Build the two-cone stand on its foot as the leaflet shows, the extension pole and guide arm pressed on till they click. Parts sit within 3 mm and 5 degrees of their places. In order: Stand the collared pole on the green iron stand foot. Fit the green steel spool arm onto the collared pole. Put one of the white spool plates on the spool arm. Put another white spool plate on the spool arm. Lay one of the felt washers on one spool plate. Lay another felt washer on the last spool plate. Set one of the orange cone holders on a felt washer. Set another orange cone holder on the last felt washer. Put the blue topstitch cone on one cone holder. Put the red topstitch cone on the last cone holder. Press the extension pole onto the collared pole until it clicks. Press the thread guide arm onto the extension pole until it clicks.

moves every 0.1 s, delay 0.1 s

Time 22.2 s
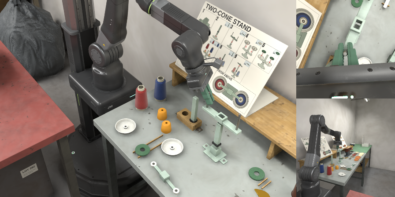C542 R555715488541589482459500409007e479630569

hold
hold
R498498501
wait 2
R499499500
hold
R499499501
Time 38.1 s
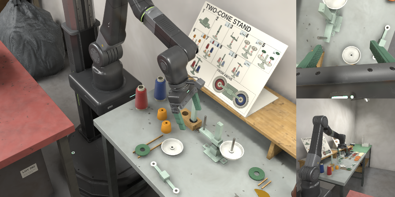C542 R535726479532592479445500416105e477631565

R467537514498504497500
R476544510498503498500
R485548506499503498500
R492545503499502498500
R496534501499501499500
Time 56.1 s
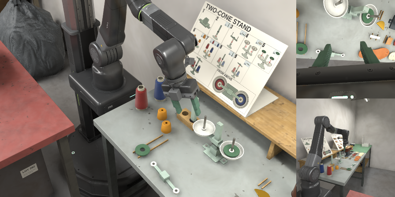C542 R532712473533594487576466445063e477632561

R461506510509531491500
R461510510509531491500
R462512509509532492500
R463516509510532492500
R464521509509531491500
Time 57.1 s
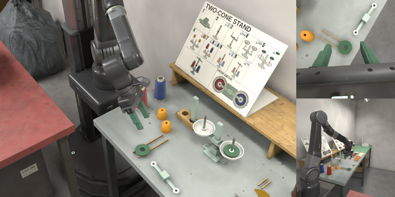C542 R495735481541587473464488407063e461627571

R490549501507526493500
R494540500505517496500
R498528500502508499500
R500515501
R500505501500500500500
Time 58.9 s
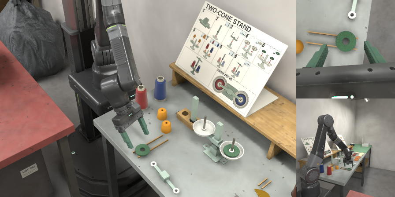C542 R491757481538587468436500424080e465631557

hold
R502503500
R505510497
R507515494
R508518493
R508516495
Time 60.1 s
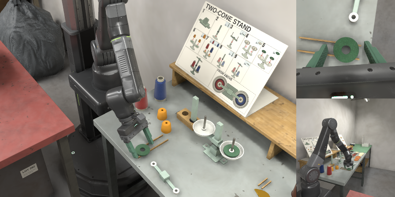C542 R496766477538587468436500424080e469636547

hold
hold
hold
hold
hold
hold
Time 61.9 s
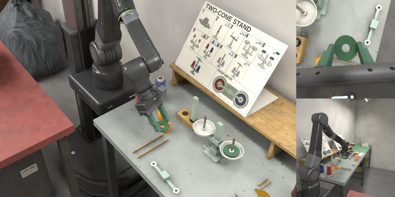C542 R516735481541587472444500417049e468628568

R552481511500494499500
R553484511500494499500
R551490511500495500500
R546495510500496500500
R534501507
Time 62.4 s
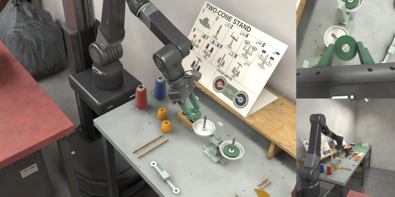C542 R544726486544587477453500411049e476629569

R520505504500499499500
R508503502
hold
R499499501
hold
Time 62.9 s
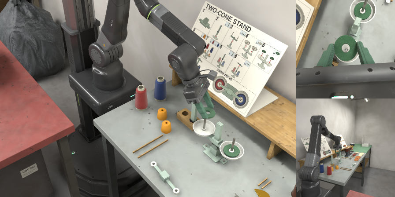C542 R555727488545587478455500410049e481631568

hold
hold
hold
R498499501
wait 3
R498506501
R496514502
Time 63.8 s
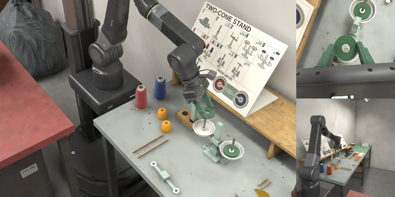C542 R554727488545587478455500410049e481631568

R497521501
R498525501
R499528501
R499527501
R499521501
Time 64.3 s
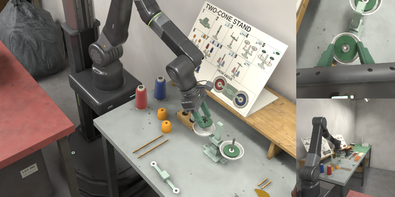C542 R554740489545587478455500410049e485633564

R499513500
hold
hold
R499499501
hold
hold
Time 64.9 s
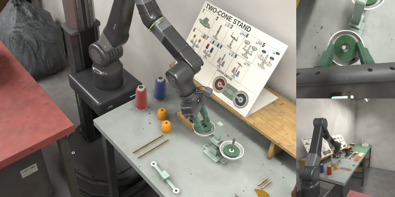C542 R553746489545587478455500410049e487635561

hold
hold
hold
R499499501500500500514
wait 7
R497489502
R492479505
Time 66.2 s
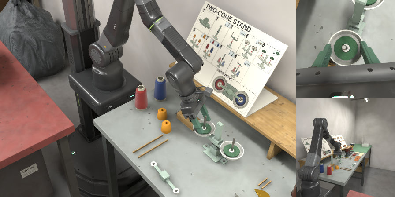C542 R553745489545587478455500410063e487635561

R477476513500502501500
R463479520501503502500
R455486525501503502500
R452495526502503503500
R452505526502504504500
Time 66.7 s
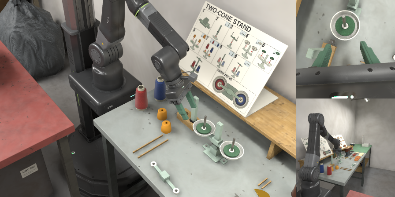C542 R537735498542588477452500412063e474628573

R453514525502504504500
R459525522502503503500
R468534517502503503500
R481534510
R493527503501501502500
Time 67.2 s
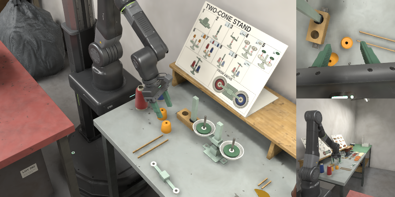C542 R516747509535591478447500416063e466626579

R499515501500501501500
hold
hold
hold
R500500500
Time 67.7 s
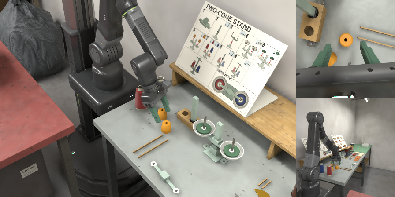C542 R515753510534591478446500416063e470627575

hold
R500500499
R501500499
hold
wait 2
R502507499500500500497
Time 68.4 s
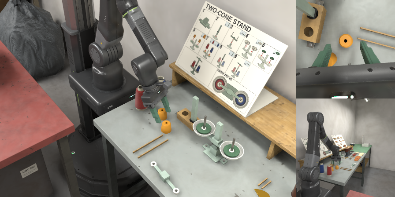C542 R516753509534591478446500416063e470627575

R505515498
R507519496501500500500
R507518496
R505515497
R504510498
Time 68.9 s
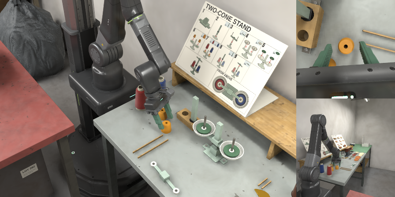C542 R519761508534592479446501416060e476630568

R502505499
hold
hold
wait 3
R499499501
hold
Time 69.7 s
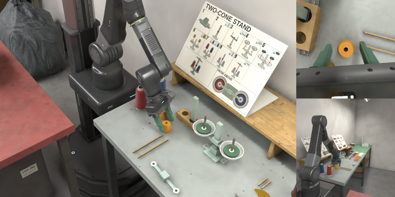C542 R519763507534591478446501416060e479631565

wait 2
R500499501500500500460
R500499501500500500460
R499499500500500500460
hold
R500500500500500500460
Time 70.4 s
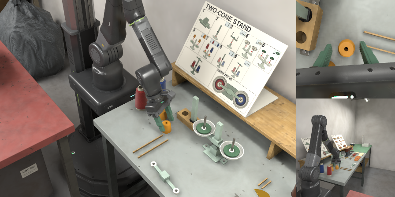C542 R519763507534592479446501416052e478631566

R500500501500500500465
hold
hold
R500494500
R500484500
R501470499
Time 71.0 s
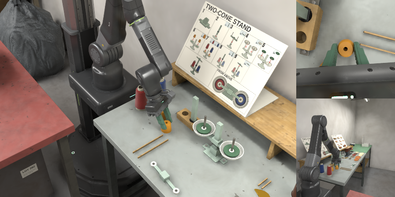C542 R519762507534592479446501416034e478631566

R503457497499499500500
R508449494
R514448490500499500500
R519451485500498500500
R525455480
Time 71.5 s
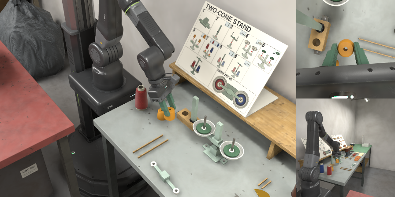C542 R523740504534591478447500415034e468626578

R530460475500498500500
R534466472
R537473470500498499500
R539478468500498499500
R540484467500498500500
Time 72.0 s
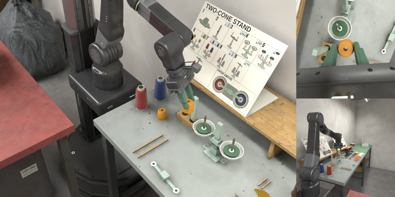C542 R539720491535592480450500414034e473628573

R542489466
R543494465499498499500
R543499465
R540505467500499499500
R537512470500499499500
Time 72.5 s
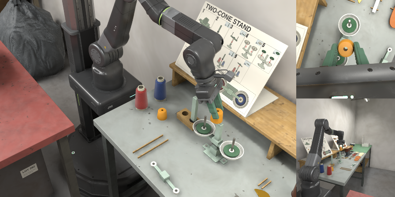C542 R562715471535592481453500412034e490638557

R528515478
R516515488
R506510495
hold
R499500500
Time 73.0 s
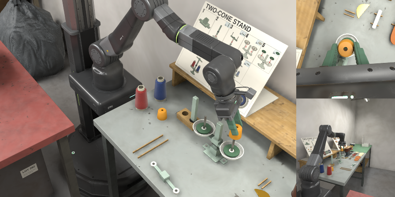C542 R575722461536591482453501412034e501649546

hold
hold
R498504501
R498508501
R498509501
R499510501500500501500
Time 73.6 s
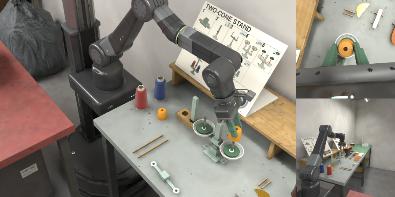C542 R575724461536591482453501412034e502649546

R499514501
R500519500
R499525500
R499529501
R499523501500500499500
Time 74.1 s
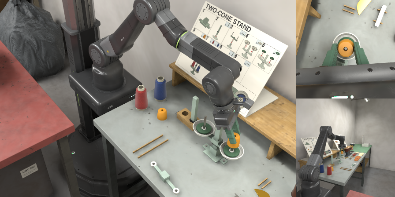C542 R575734461535592482453500412034e503651544

R499514501
R499506501
hold
hold
R499499501500500500527
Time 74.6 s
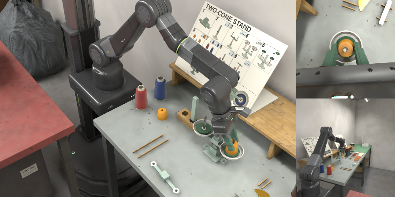C542 R575741461536591482453501412034e505653543

hold
hold
hold
hold
hold
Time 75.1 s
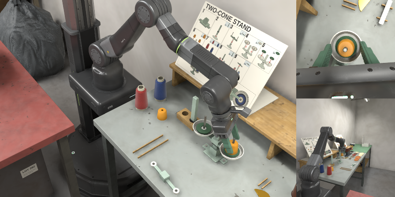C542 R575741461536592482453501412061e505653543

R499497500
R499488500
R499476501
R499461501
R497453503
R485463514500498500500
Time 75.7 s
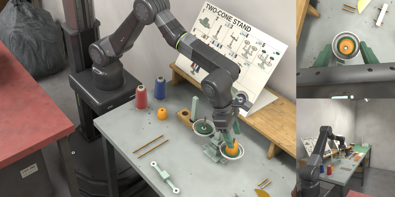C542 R575734461536592482453501412061e503650545

R472480527500497500500
R463495535500496500500
R461505538500495500500
R461511539500494500500
R462513539500494500500
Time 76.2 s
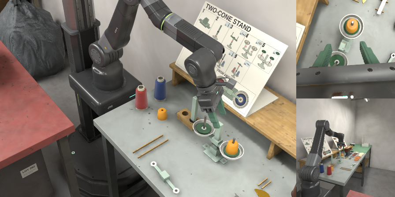C542 R560723475537591484459501409061e489638557

R462514538500494501500
R461515538500493501500
R461516538501493500500
R462517538501493500500
R463519537500493500500
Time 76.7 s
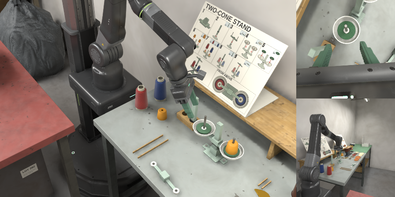C542 R540731496539591488470500405061e475629570

R464520537500494501500
R464521537500494501500
R465523537500494500500
R466526536500495500500
R470527533500495501500
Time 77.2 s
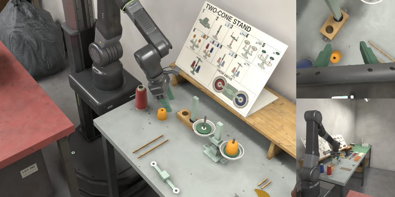C542 R521742516541591492482500402061e465625581

R479526524
R489522514501498500500
R496513507501499500500
hold
hold
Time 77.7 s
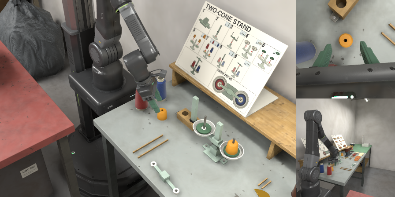C542 R511754527541591495487500401061e464625580

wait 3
R500500500
hold
R500500500
R500500500
hold
hold
R503507500
R507515499
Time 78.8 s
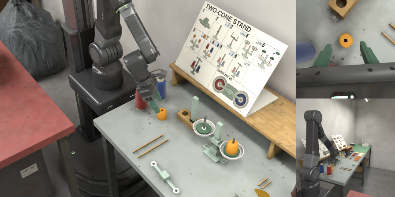C542 R511754527540591495487500401061e464625580

R509519498
R508519499
R506515499
R505510499
R502505500
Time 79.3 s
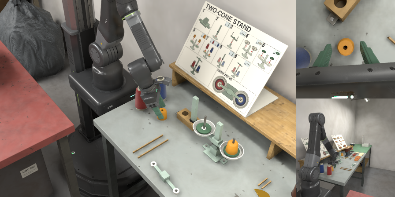C542 R515764526540591495487500401061e473628571

hold
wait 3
R500500501500500500460
R500500501500500500460
R500499500500500500460
R500499500
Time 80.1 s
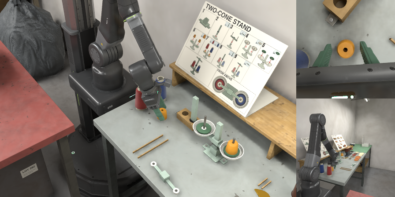C542 R516765526540591495487500401061e474629570

hold
R500500501500500500460
R499500501500500500490
R499500500500500500490
R500498500500500500490
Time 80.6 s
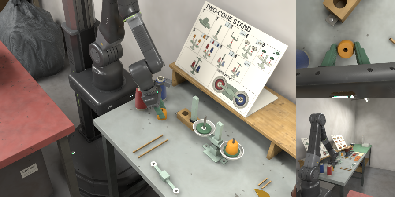C542 R516765526540591495487500401038e474629570

R500490500
R501480500
R504466497499502500500
R508456492500505500500
R513453486500507500500
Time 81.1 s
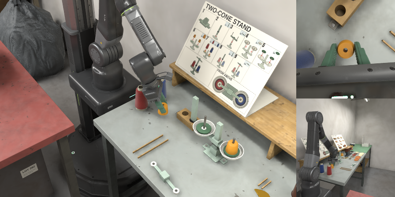C542 R517754525540591493485500401037e468626577

R519455481500507500500
R525460476500508500500
R529464472500508500500
R532470469500508500500
R534474467500508499500
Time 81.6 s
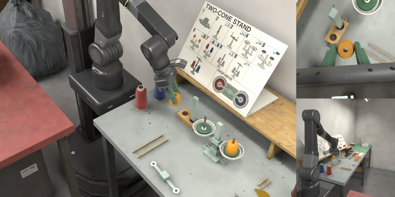C542 R530732512539592488471500404037e464625584

R535479466499508499500
R536483465499508500500
R536489466500507500500
R533494469500505499500
R523500478499503499500
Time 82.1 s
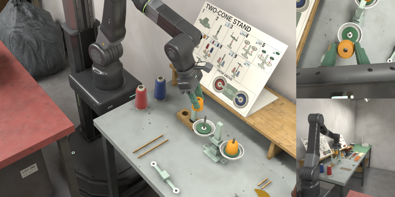C542 R549723494536592483457500410037e476629573

R513504487
R505503495
hold
hold
hold
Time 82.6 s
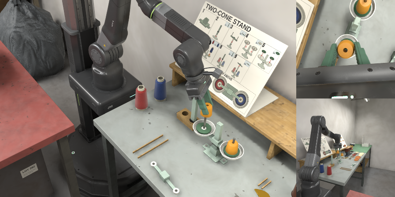C542 R554724489537591482456500410037e482632567

hold
hold
R498499501
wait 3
R499503500
R499508500501500499500
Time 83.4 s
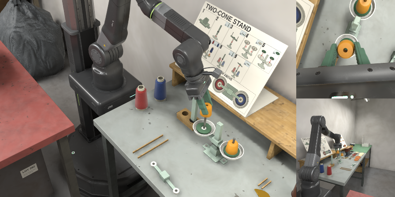C542 R554724489537591482456500410037e482632567

R500510500
R500510501
R499514501
R499519501
R499526501
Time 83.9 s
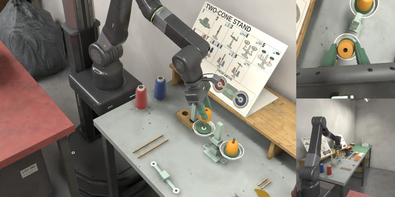C542 R554730488537591483456501410037e484633565

R499529501
R499523501
R499513501
R499506501
hold
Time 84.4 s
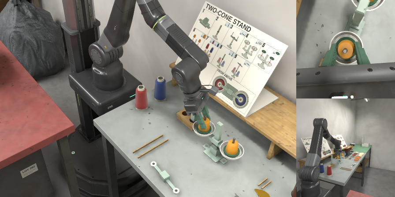C542 R554743489537591483456501410037e488635561

hold
R499499501500500500540
R499499501500500500540
R499499500500500500540
R499499500500500500540
R499499501500500500540
R499499501500500500525
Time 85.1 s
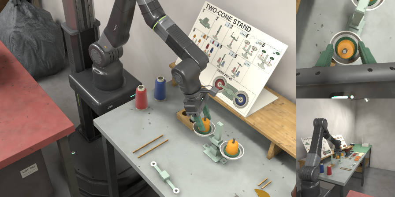C542 R554743488537591483456501410065e488636561

hold
hold
hold
R500492501
R499481501
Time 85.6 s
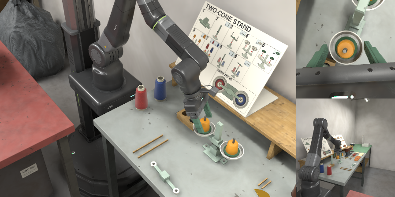C542 R554743488537591483456501410079e488636561

R495469507500499499500
R488463515500497500500
R480465525500494500500
R474474534500492500500
R471481539500490500500
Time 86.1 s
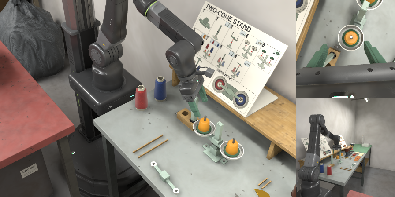C542 R549728495538591484460501408079e479630570

R470486541500489500500
R469491542500489501500
R468494542500488501500
R468497543500488500500
R468500543500488500500
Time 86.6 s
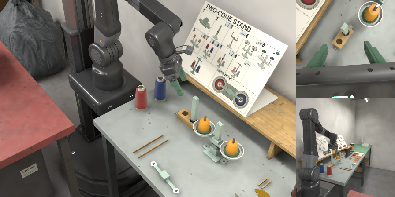C542 R532721519541591492481500402079e460624588

R469502543500488501500
R470505543501488501500
R470508543501489501500
R471512542500489500500
R474518539500490500500
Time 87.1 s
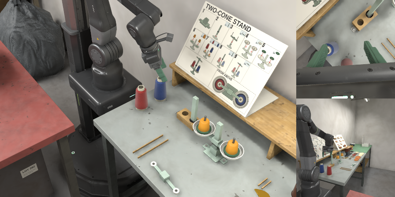C542 R515723542541591501503500400079e442624604

R478524536500492501500
R486526526500494501500
R494523514
R499515505501499500500
R500506501
